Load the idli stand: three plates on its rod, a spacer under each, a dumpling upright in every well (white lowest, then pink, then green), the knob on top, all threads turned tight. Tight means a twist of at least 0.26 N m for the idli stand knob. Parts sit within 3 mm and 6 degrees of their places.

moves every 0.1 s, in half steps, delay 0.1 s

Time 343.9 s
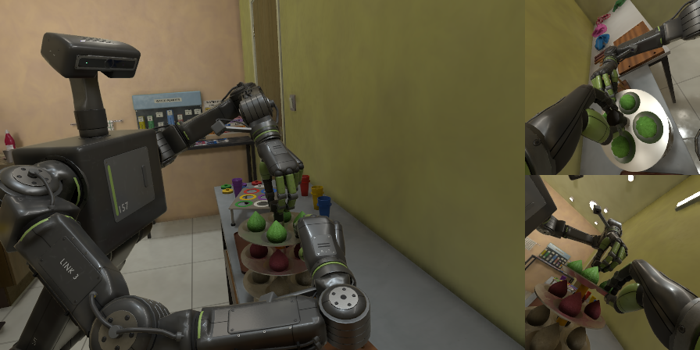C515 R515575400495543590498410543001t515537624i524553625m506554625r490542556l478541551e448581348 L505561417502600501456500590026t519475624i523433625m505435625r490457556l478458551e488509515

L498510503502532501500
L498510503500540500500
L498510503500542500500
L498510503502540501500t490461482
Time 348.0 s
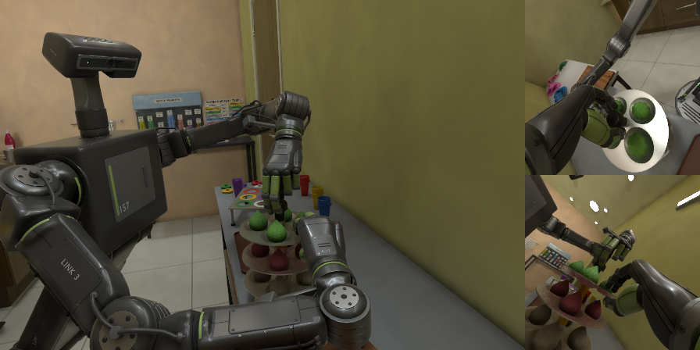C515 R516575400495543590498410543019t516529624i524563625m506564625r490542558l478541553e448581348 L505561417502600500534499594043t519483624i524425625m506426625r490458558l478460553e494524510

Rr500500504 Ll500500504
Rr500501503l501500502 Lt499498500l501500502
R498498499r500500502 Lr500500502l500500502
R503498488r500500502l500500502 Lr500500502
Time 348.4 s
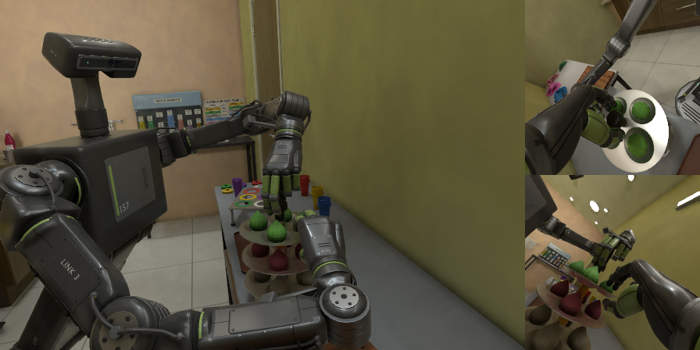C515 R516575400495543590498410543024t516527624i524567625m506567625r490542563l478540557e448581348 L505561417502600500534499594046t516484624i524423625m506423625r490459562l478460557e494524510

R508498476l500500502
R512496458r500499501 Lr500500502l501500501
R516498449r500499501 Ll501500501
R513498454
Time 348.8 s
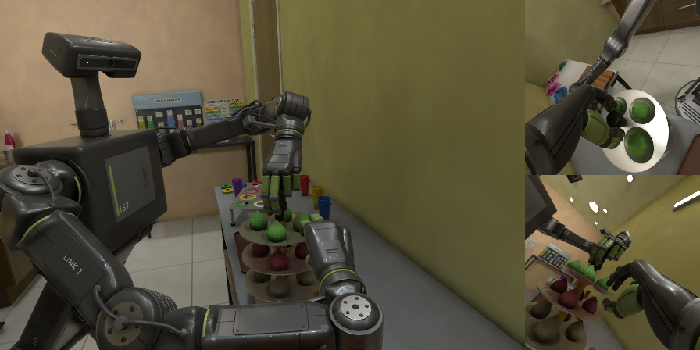C515 R518575393496543590498410543024t516527624i524567625m506567625r490541565l478540559e451577348 L505561417502600500534499594046t516484624i524423625m506423625r490459565l478461559e494524510

R507498469l501499501
R502496485
hold
hold
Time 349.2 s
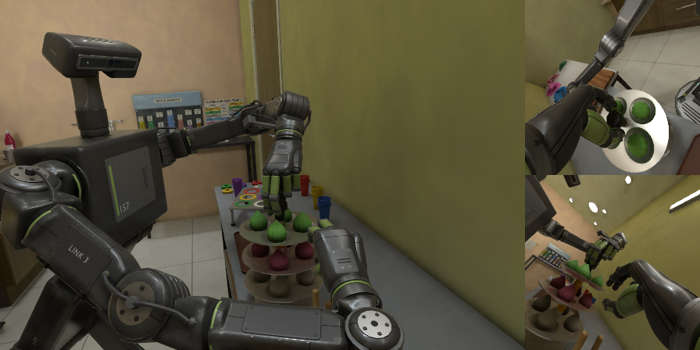C515 R520575387495543590498410543024t516527624i524567625m506567625r490540566l479539560e455571350 L505561417502600500534499594046t516484624i524423625m506423625r490459565l479461559e494524510

hold
R496498502
R493496496497500501500t499488500i500512500m500512500 L499488502
R487490487493500500500t499487500i500513500m500513500 L499474502
R478482472488500500500t500489500 L500458507500494500500t499507500i499493500m500493500
R468476456484502499500 L504448517500484500500e490470512
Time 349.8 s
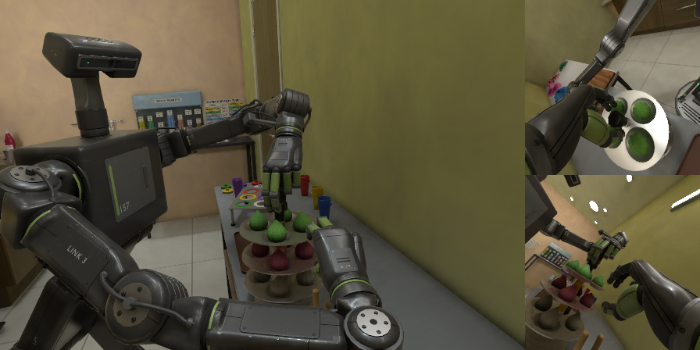C515 R520574385495545589498411545042t515519624i524576625m506576625r490540566l479539560e454571348 L505559417502600500534499594046t516484624i524423625m506423625r490459565l479461559e494523510

R462472448482502498500 L509450527500476500500e486470526
R460470447479500499500 L514464535500470500500e484478537
R467474455481500500500 L517474541499464502500e482484543
R475480468488500500500 L518478542499464502500e481484542
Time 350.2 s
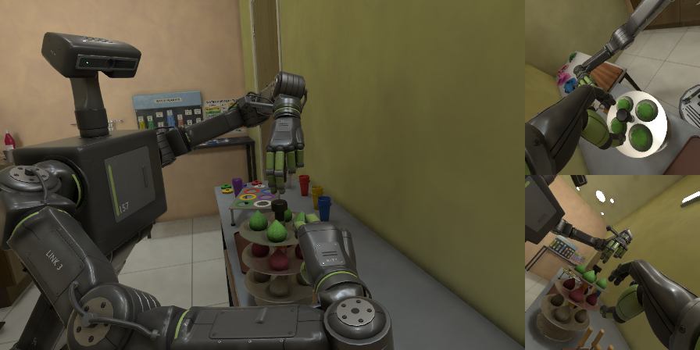C515 R513570374496557582498418557050t515514624i524580625m506580625r490540566l479539560e447569338 L507550422502600500519499598059t515490624i523416625m506416625r490459565l479461559e491517515

R485488483493500500500 L518480542500466500500
R494492494 L517480537500466500500
R497496501 L513482532500472500500
L508488521502482501500
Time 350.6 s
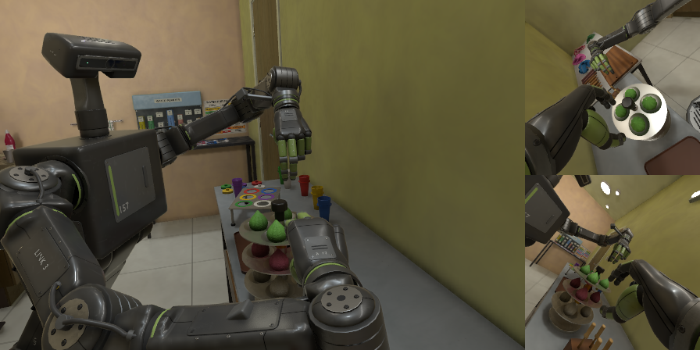C515 R509567369496562578499422562050t515514624i524580625m506580625r490540566l479539560e445567334 L511546430501600500492500600059t515490624i523416625m506416625r490459565l479461559e487514524

L503492514502490501500
L501496506500496500500
hold
L497498501
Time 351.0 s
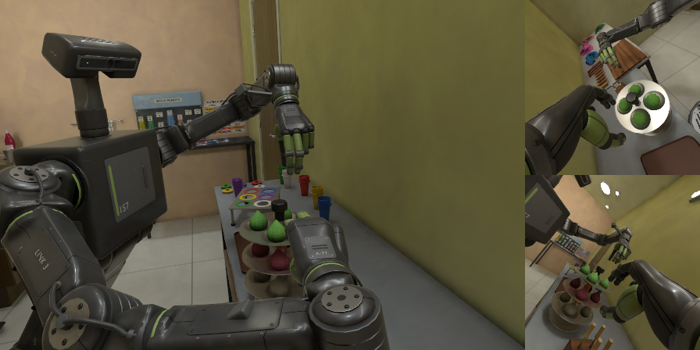C515 R509567369496562578499422562050t515514624i524580625m506580625r490540566l479539560e445567334 L513544433501600500483500598059t515490624i523416625m506416625r490459565l479461559e485513526

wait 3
L497498501
hold
L497496501
hold
L497498501
hold
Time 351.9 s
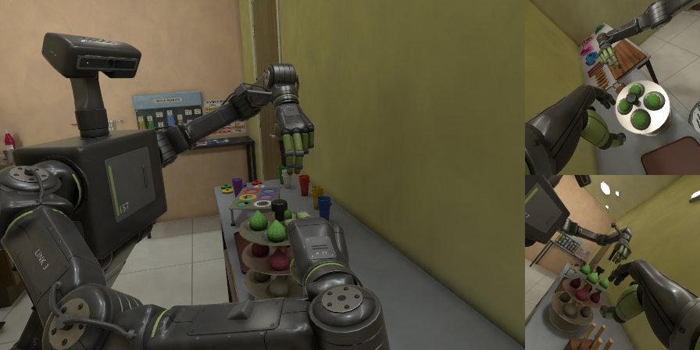C515 R509567369496562578498422562050t515514624i524580625m506580625r490540566l479539560e445567334 L513544433501600501483500599059t515490624i523416625m506416625r490459565l479461559e485513526

hold
hold
hold
hold
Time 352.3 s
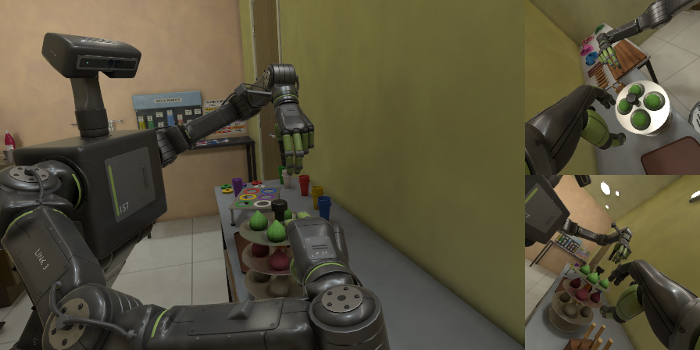C515 R509567369496562578498422562050t515514624i524580625m506580625r490540566l479539560e445567334 L512544433501600500483500599059t515490624i523416625m506416625r490459565l479461559e485513526

hold
hold
hold
hold
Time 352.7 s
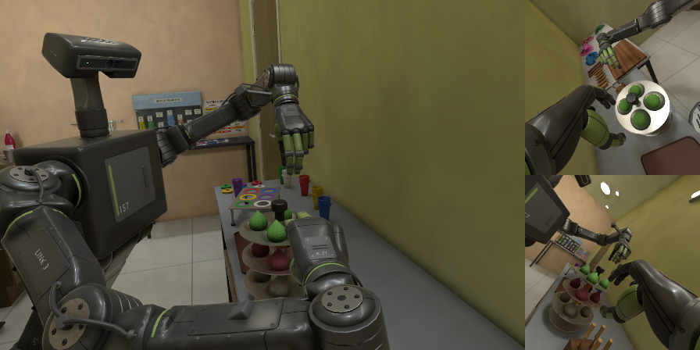C515 R509567369496562578498422562050t515514624i524580625m506580625r490540566l479539560e445567334 L512544433501600500483500599059t515490624i523416625m506416625r490459565l479461559e485513526

done
